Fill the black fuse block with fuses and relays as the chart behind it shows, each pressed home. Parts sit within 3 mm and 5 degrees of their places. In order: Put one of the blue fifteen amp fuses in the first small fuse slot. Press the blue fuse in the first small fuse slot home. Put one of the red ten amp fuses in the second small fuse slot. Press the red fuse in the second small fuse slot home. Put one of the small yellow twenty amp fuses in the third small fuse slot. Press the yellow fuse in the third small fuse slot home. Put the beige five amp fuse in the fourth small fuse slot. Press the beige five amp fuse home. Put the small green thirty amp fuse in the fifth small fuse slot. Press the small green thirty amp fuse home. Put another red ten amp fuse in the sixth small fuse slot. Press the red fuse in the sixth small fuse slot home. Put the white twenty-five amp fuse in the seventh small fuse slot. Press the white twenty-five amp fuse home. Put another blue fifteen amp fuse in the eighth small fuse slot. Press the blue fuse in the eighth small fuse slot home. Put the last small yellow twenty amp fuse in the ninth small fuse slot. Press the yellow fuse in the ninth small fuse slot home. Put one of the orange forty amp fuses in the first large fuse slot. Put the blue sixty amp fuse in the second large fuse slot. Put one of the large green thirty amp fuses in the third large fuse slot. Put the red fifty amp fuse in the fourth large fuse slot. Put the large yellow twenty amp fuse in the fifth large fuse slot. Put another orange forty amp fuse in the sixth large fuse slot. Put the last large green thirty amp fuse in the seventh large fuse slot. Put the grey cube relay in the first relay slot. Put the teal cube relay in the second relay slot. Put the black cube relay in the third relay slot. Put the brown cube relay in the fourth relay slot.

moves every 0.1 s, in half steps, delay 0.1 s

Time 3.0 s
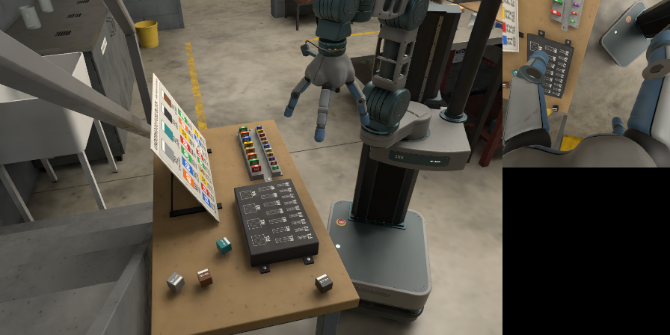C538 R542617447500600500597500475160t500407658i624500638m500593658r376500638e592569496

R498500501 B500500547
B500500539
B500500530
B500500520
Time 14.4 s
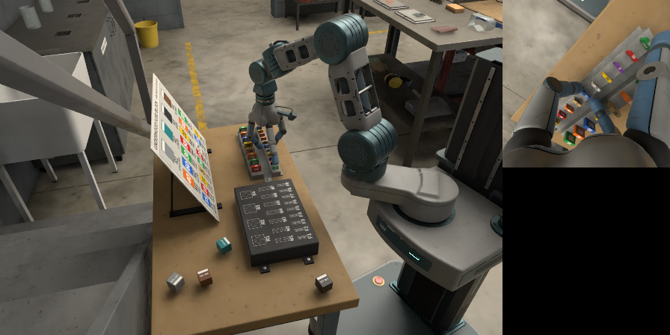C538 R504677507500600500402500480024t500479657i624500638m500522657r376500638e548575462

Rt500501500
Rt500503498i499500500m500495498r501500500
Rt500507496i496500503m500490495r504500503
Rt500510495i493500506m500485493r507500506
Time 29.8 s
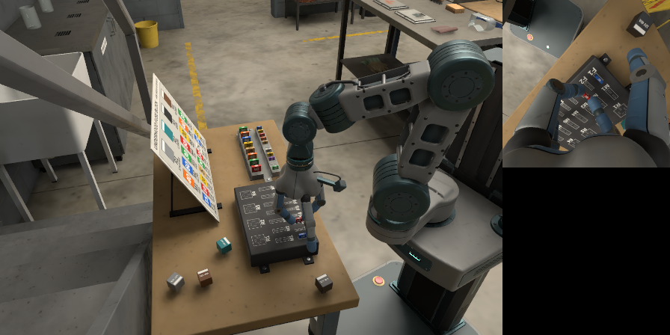C538 R522666409501600495402500480013t500484656i598500655m500517657r402500656e585570399

R501510494
R500504500
hold
hold
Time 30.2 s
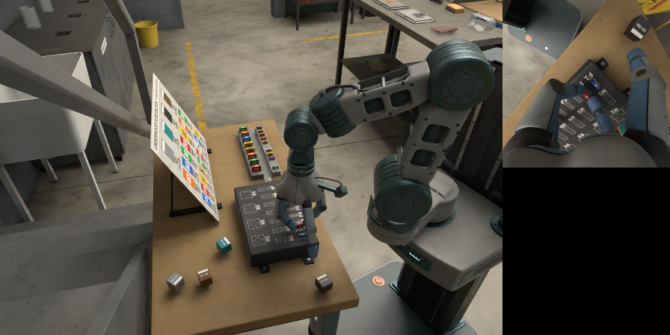C538 R522667408502600494402500480013t500484656i598500655m500517657r402500656e584570398

Rt500510496i501500500m500482490r499500499
Rt500517490i502500499m500471481r497500498
Rt500521487m500466476r498500499
Ri499500500r499500500
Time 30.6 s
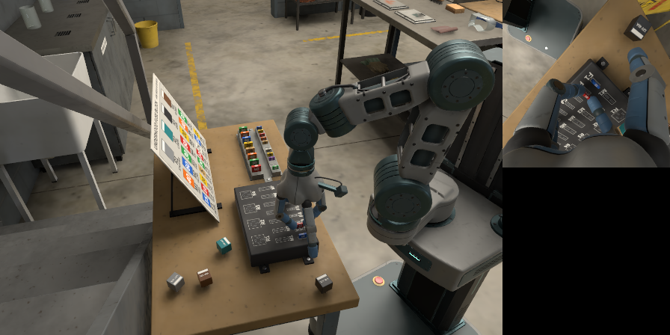C538 R522667408501600494402500480013t500484657i599500655m500516656r402500655e584570398

Rr501500501
Rr502500501
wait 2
R500502500
R500504500
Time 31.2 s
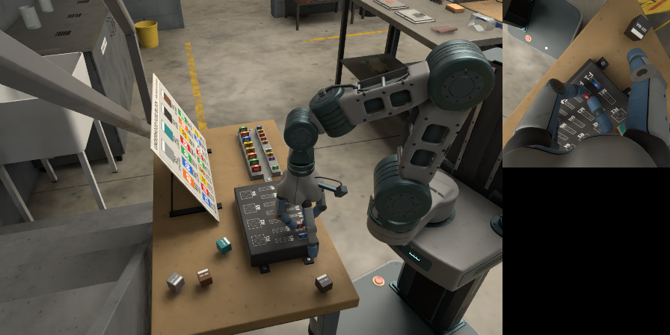C538 R522667408501600494402500480012t500485656i598500655m500516656r402500656e584570398

R500506500e494498492
R500508500e492496488
R499508498e493498493
R500510500e493498497
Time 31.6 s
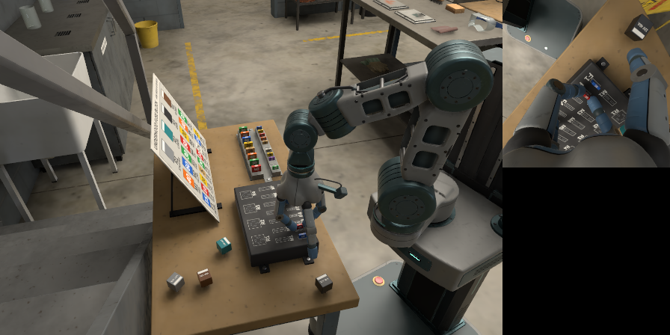C538 R522669408501600494402500480012t500485656i598500655m500516656r402500656e583570397

R500510500e493498497
R500512500e492500496
R500514500e491500497
R500516500e492500498
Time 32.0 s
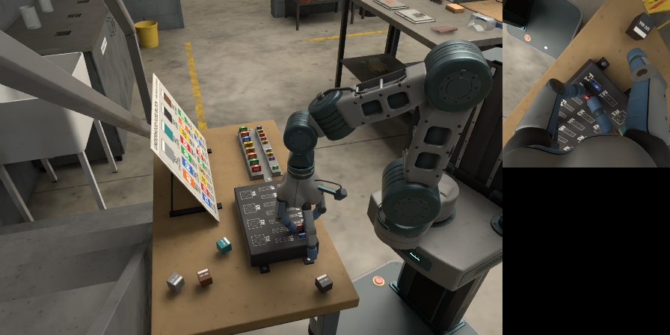C538 R522669408501600494402500480012t500485656i598500655m500516656r402500656e582569396

hold
hold
hold
R502508499t500511494m500482490
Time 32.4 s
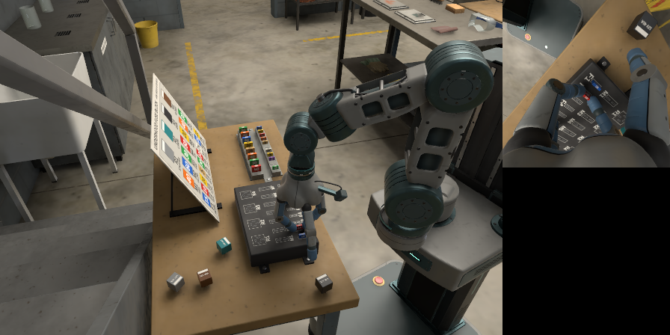C538 R522670408501600495402500480012t500485655i598500655m500516656r401500655e582569396

R502504499t500501500m500501500r501500500
R500502500t500498500m500502500r499500500
R500502500t500498500m500502500r499500500
R500502500r500500501
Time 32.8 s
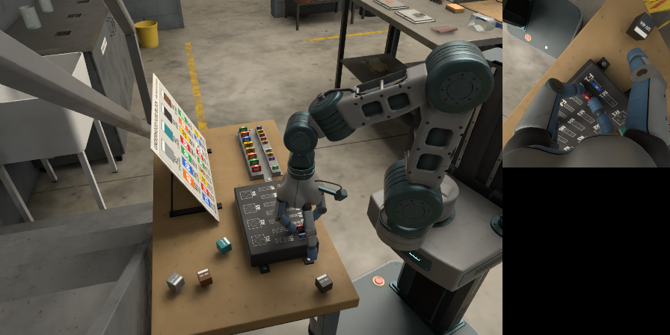C538 R522670408501600495402500480016t500483656i598500655m500519657r401500655e583570396

R500498500t500499500i502500499r499500499
R500488500503500501500r499500499
R500480500506500501500r500500499
hold
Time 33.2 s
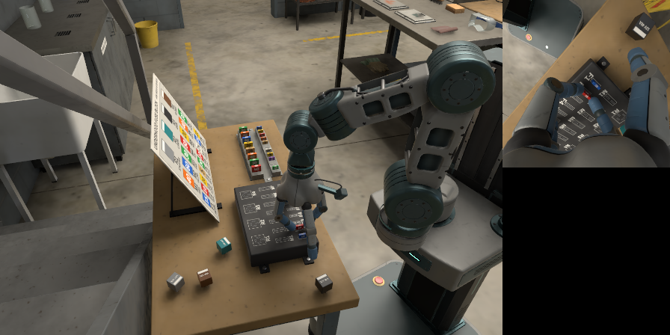C538 R522668408501600496402500480018t500481656i599500655m500519657r400500655e583570395

R499496498t500499500i510500495m500501500r491500495
Rt500498501i517500490m500502501r486500492
Rt500497501r485500491
R500498500t500502501i517500487m500497501r483500487
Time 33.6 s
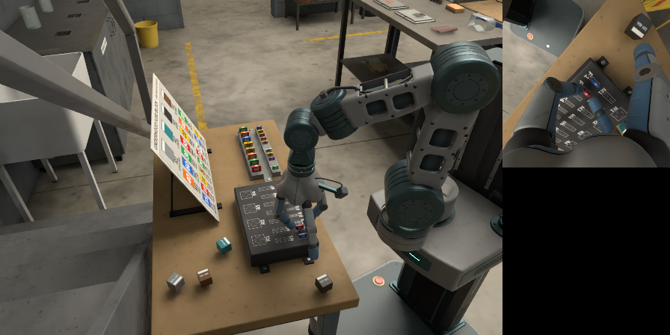C538 R522667408501600497402500480020t500480656i610500649m500520657r391500649e585570395

R500494500503500501500t500503501
R500490500506500501500m500495500
R502492499t500504500i504500497m500495500
Rt500502499m500496498
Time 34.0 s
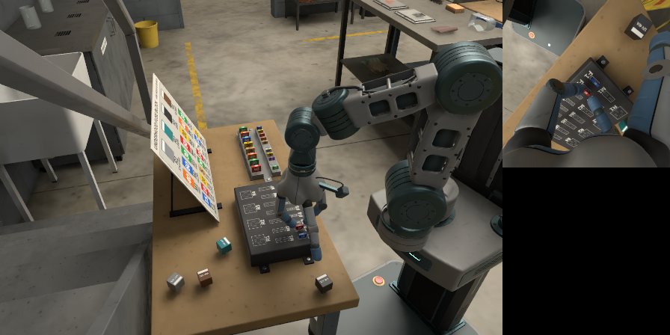C538 R522665407500600499402500479015t500483658i623500639m500516658r377500639e586570395

Rt500510495i498500502m500486492r502500502
R498504501t500503499i499500501m500495498r500500501
R500510500t500508496i496500503m500487493r503500503
R500516500t500511493i493500506m500483489r507500505
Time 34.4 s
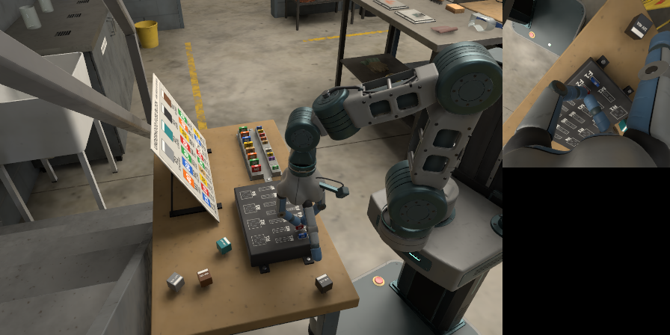C538 R522666408500600500402500480000t500489655i623500639m500508654r377500639e586570394

R500516500t500498503i502500499m500506504r499500499
R498518501501500502500t500498502i502500498m500504503r498500498
Rt500504498i498500501m500496498r501500501
R499512498t500511494i493500505m500487492r507500505
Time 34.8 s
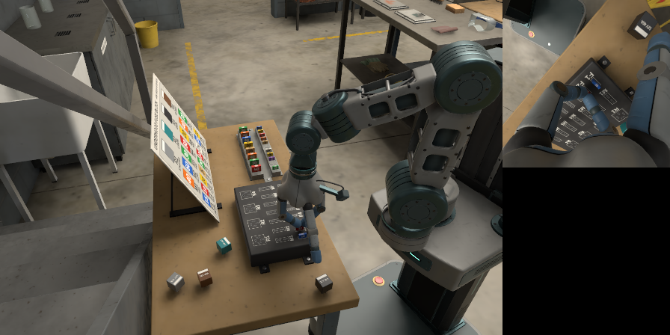C538 R522668408500600500402500480000t500490655i622500640m500506653r378500640e585569395

Rt500509495m500489493
Rt500508496i493500505m500490495r507500505
R496506501i494500504m500491495r506500504
R495490511t500502498i499500501m500497498r501500501
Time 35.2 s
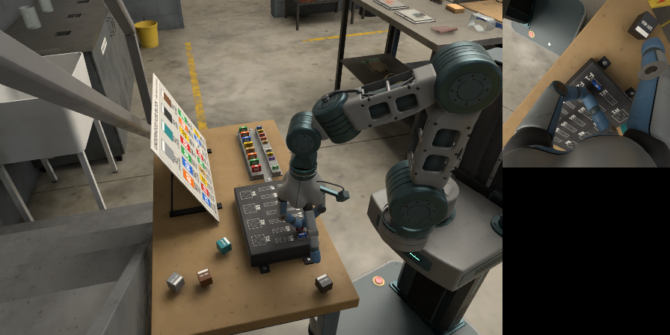C538 R522668408500600500402500480000t500490654i614500646m500504652r386500646e585570395

R493474526t500494501i506500496m500509502r494500496
R490470560t500488503i508500494m500517505r489500492
R485478589i509500493m500517505r490500492
R481490604i507500494
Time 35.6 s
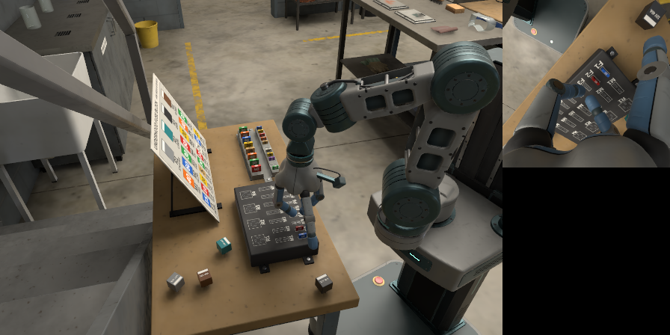C538 R521663417499600500402499480012t500482656i618500643m500514655r381500642e585570395

R480498607
R480500607t500499500
R480500607t500499500
R480500607
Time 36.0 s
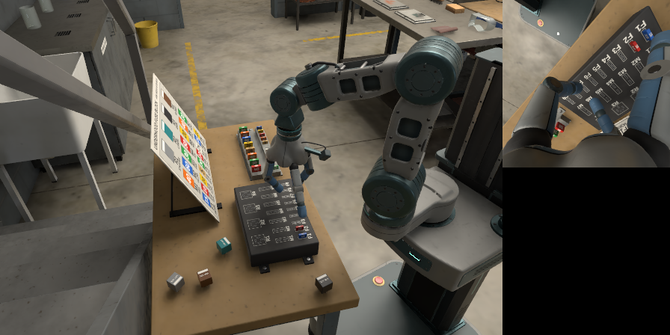C538 R517662437500600500402500479025t500478657i624500638m500522657r376500638e574569403

R482500606
R482500606
R482500606
R482500606
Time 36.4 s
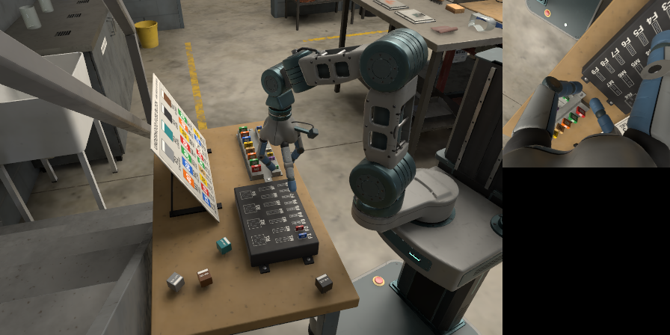C538 R513662460500600499402500479025t500478657i624500638m500522658r376500638e563570416

R482502606
R482506606
R482514602
R486532579
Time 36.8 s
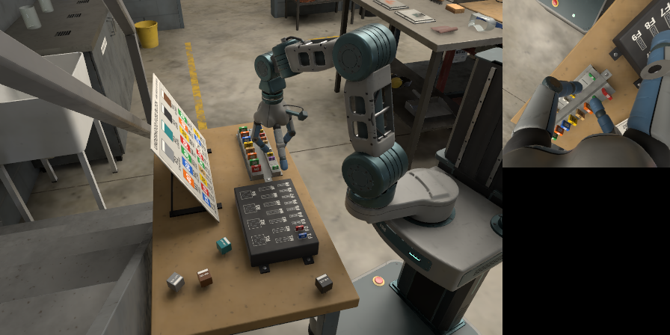C538 R509663486500600499402500480025t500477657i624500638m500522658r376500638e554572433

R491548552
R495548525
R497538507
R500530500
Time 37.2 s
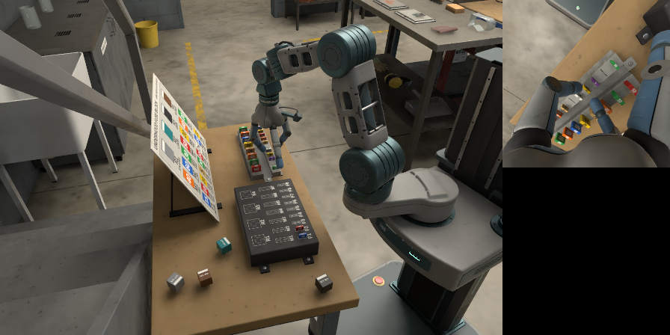C538 R507672496500600499402500479026t500477657i624500638m500522658r376500638e547575445

R501524497
R501516497
hold
hold
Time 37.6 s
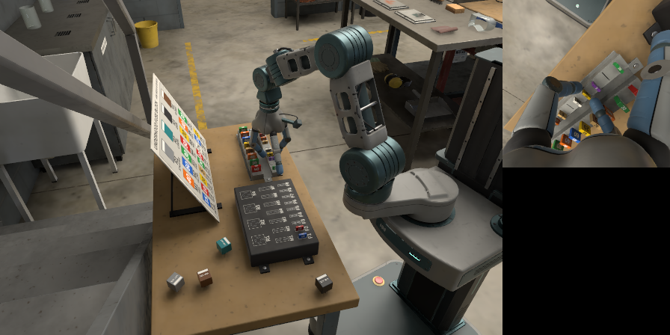C538 R507677496500600500402500480026t500477657i624500638m500522658r376500638e546576446

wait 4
Rt500505500m500495500
hold
Rt500505500m500495500
Rt500503499i499500501m500496498r500500501
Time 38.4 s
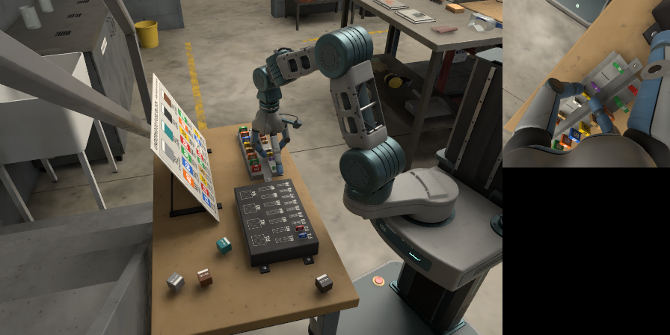C538 R507677495500600500402500480018t500482658i624500638m500519658r376500638e546576446

Rt500506497i496500503m500490495r504500504
Rt500509495i493500506m500485492r507500506
hold
Ri493500505r507500505
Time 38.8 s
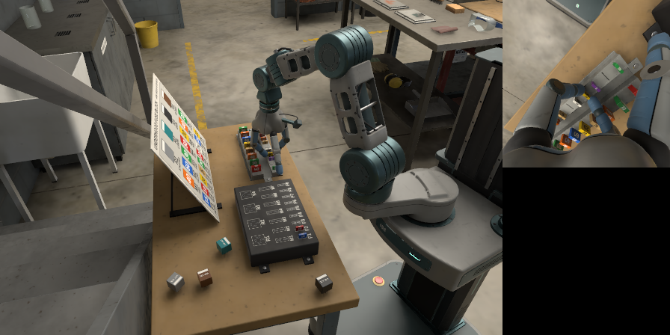C538 R507677495500600500402500480014t500484657i620500642m500517657r380500642e546576446

Rt500508496i493500505m500486493r507500505
Ri493500505r507500505
Ri493500505r507500505
R500490500i493500505r507500505
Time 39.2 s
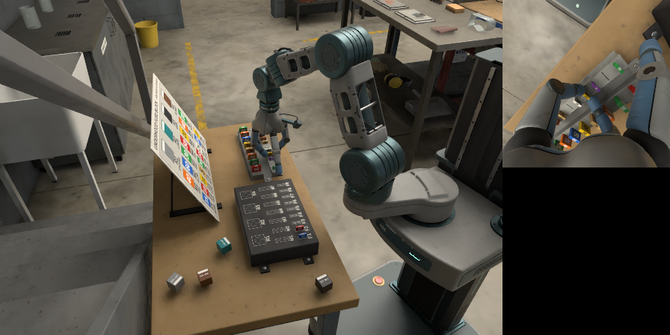C538 R507677495500600500402500480014t500484656i612500647m500517657r388500648e546576446

R500474500i493500504r507500504
R502458489i493500504r507500504
R507444467i492500504
R512450439r506500503
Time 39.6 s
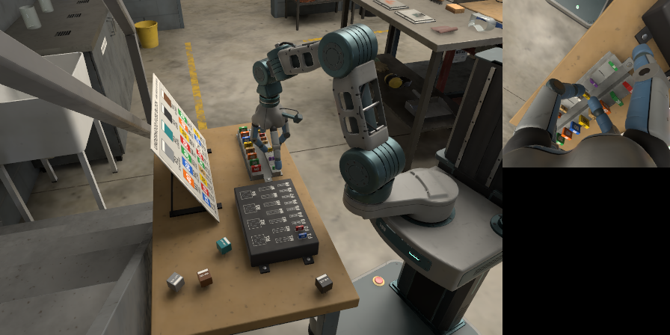C538 R507670494500600500402500480014t500484656i604500652m500517657r396500653e548575444

R516470412i495500503
R517490397
R518498391
R518500391r502500501
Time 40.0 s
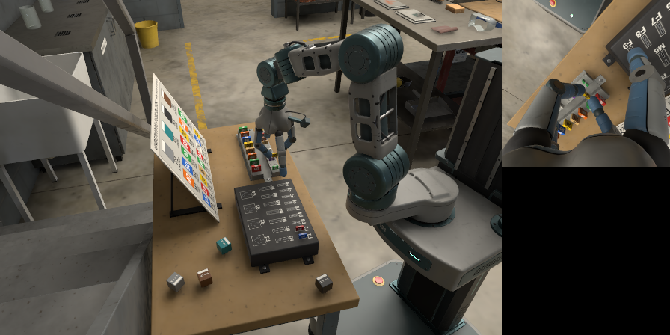C538 R511664475499600501402499480014t500484656i598500656m500517657r401500655e556571428

R518500391
R520500393
R520500393
R520500393e545498438
